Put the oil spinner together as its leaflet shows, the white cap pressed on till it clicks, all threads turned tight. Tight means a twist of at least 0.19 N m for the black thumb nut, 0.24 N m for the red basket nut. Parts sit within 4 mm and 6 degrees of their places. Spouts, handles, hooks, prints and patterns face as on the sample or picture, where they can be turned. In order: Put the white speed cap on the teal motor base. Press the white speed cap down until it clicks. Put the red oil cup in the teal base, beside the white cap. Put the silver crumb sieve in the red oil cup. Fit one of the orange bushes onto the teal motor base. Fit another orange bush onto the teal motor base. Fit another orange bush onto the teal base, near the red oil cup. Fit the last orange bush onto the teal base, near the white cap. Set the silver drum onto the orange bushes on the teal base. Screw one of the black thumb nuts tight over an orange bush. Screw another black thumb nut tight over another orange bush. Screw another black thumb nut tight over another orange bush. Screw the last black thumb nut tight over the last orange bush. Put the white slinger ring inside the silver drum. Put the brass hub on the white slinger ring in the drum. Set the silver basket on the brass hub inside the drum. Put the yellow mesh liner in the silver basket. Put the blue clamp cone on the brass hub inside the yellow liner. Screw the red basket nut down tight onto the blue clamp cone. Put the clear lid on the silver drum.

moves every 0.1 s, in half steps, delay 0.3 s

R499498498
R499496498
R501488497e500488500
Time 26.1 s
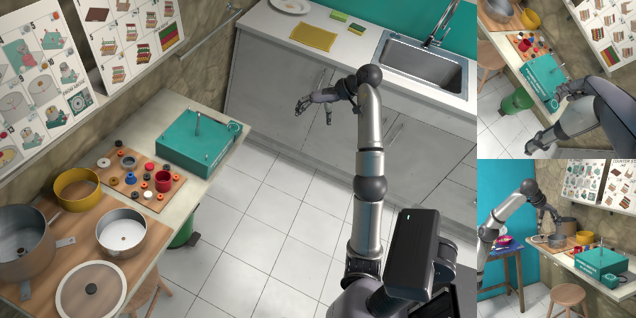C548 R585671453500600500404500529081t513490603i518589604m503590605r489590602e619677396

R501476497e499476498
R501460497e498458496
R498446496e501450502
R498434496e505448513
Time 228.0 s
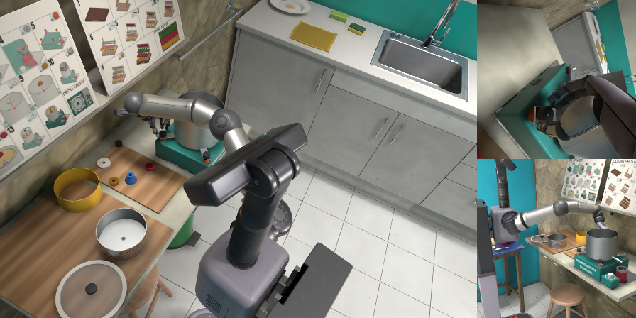C548 R467725477522597490538501592030t513516605i520559606m502559605r491536547e518667429

R427534507500460525500r500499503
R425544506500460525500
R424550507499460527500r500500501
R425556508498460526500
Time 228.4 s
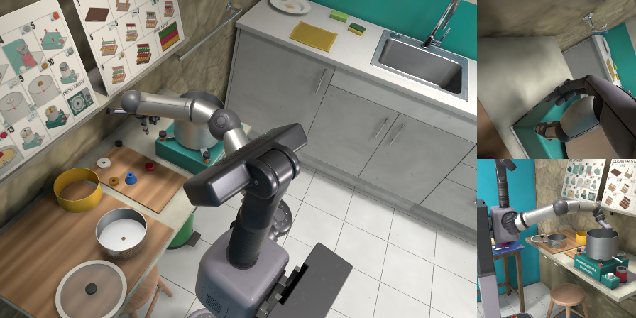C548 R457723478512599495522502598041t513513605i520566606m505566605r492534553e517667429

R425562508498460526500e483558506
R425566508495462526500
R428566508493462524500
R438558507493468521500
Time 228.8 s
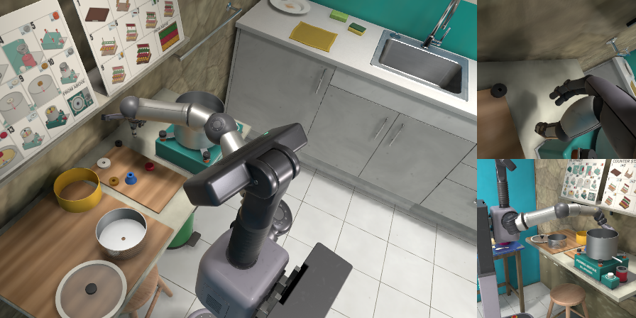C548 R443731479498600496497504600040t513513605i520566606m505566605r492534555e515672430

R451548505495474517500
R468530502497484511500
hold
hold
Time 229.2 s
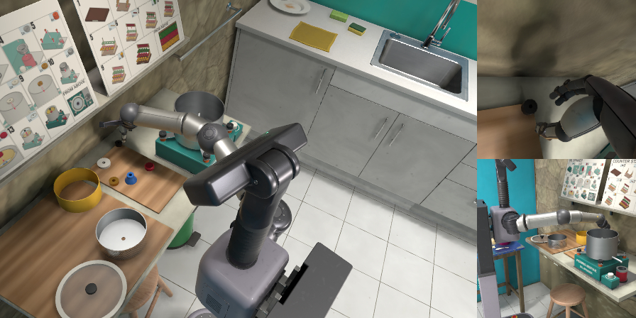C548 R431742481487599491476506597040t513513605i520566606m505566605r492534555e510683429

hold
hold
hold
hold
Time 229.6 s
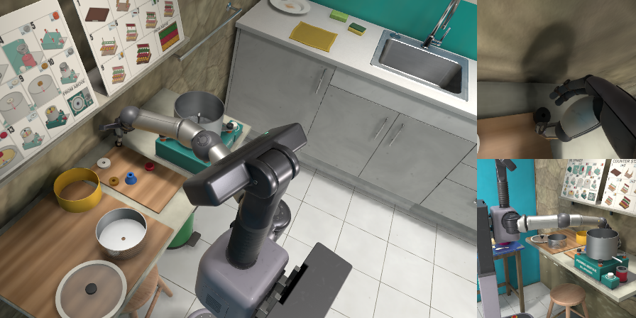C548 R427746481483598488469506595040t513513605i520566606m505566605r492534555e507688428

hold
R503496497
hold
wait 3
R501508496t500505500i500494500m500495500
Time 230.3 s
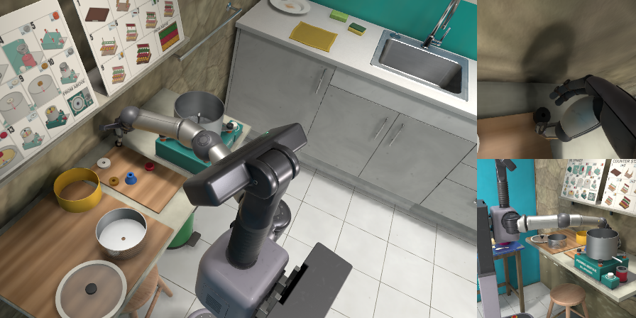C548 R427746482483598488469506595040t513513605i520566606m505566605r492534555e508688428

R500520494
R500530494t500505500i500494500m500495500
R499532496t500505500i500493500m500495500
R500522497t500504500i500493500m500495500
Rt500504500i500493500m501495500
Rt500505500i500493500m501495500
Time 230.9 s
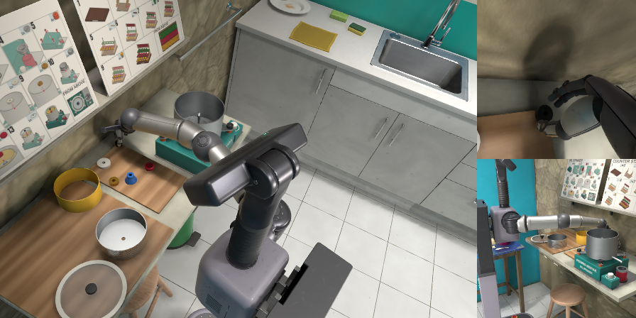C548 R427748481483598488469506595031t513517605i520560606m505561605r492534555e507689428

Rt500500499i500498500m500495500
Rt500502499i499497499m500499499
Rt500507498i499495498m500498498r500500499
Rt501511498i499495498r500500497
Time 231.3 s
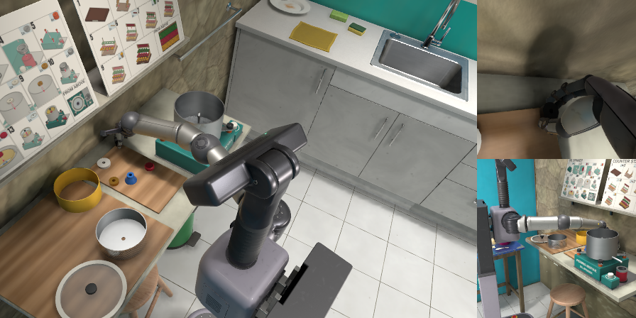C548 R427751481483598488469506595022t513520605i521554606m506556606r492534555e507691427

Rm500498499
Rt502509499
Rm499497500r500500498
R507490496500496500500i499494499r500500498
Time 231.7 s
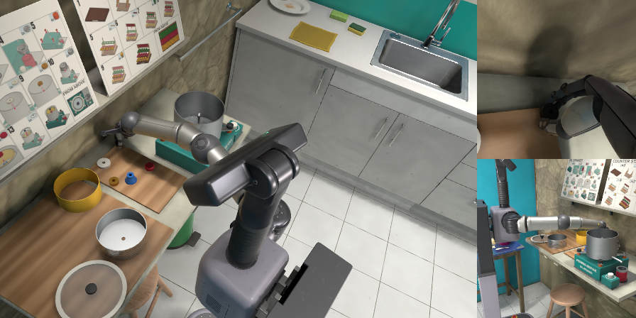C548 R427751481483598488469506595021t512520604i520552606m506554605r492534554e507691427

R520478491500488500500t501507499i499495499r500500498
R538456487500478500500t501506499m500498499r500501498
R558434478500468500500e600440552
R574416472500460500500
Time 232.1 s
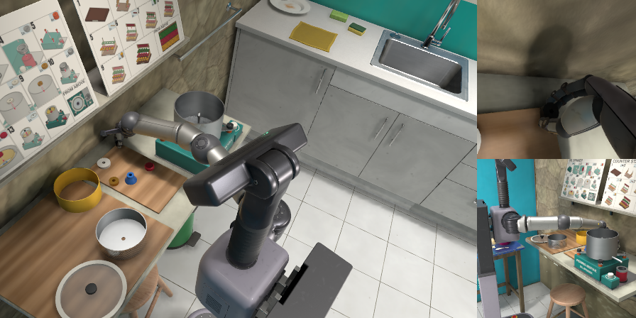C548 R427751481483598488469506595020t513521605i520553606m505555605r492534552e507691427

R583406466500454500500t501507498
R587400464500450500500t501508498m500497499
R587398464500450500500i499494498
R588398466500450500500r500501499
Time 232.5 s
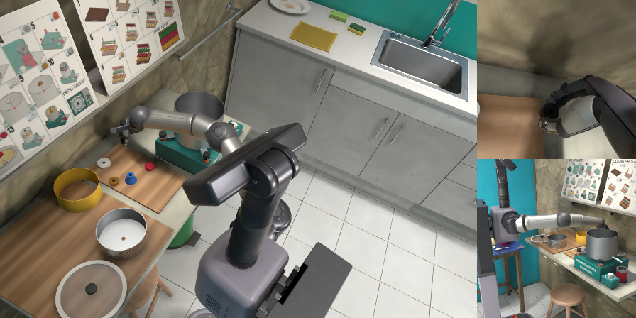C548 R435743479485598486455506589020t513521605i520553606m505555605r491535550e520682435

R588398466500450500500
R588398466500448500500e600492502
R588398466499448499500e590500498
R588398466499448499500
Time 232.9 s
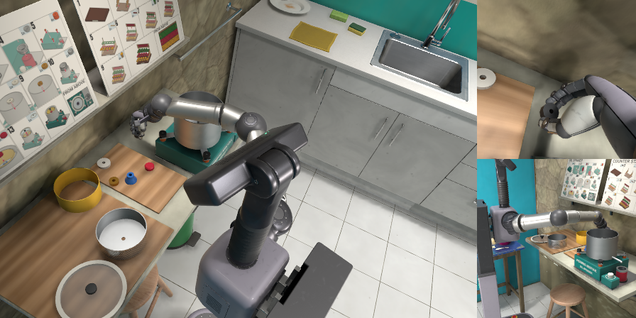C548 R449728474489598483434505575020t513521605i520553606m505555605r491535549e540675439

R588398466499448499500
R587400467500450500500
R586402466500450500500
R577410469500456500500
